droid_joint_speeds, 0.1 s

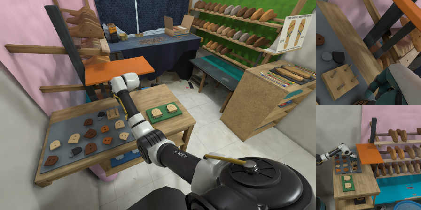R joints 46 -6 72 5 -81 -15, 652 -148 106, 0 0 -100, 95 33 0, 7, tips 15 30 125, 15 63 125, 6 43 75, -10 40 66, -21 39 60. Torso joints 457. Base. Head -31 44. Camera 63 -46 624, 62 -38 -69, -52 -85 0

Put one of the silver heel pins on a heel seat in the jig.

[0.00, 0.00, -0.01, 0.00, 0.01, 0.00, 0.92, 0.000, 0.000, 0.000, 0.000, 0.000, 0.000, 0.000, 0.000, 0.000, 0.000, 0.000, 0.000, 0.000, 0.000, 0.000, 0.000, 0.000, 0.000, 0.10, 0.00, 0.00]
